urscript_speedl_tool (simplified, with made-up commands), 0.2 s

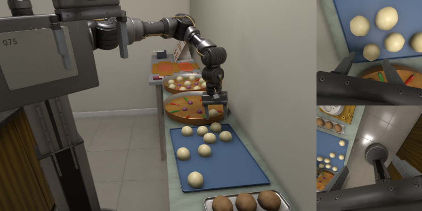R -130 91 436, 0 100 0, -81 0 -59, 110. L 244 500 890, 12 99 -4, -93 12 34, 70. Base. Camera 578, -3 43 90, 100 6 0

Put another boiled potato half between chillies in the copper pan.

right: speedl(in_tool([0.000, 0.000, 0.000, 0.00, 0.00, 0.00]), a=5)
right: rq_move(0)
left: speedl(in_tool([0.000, 0.009, 0.077, 0.00, 0.00, 0.00]), a=5)
left: rq_move(94)
set_base([0.000, 0.000, 0.00])
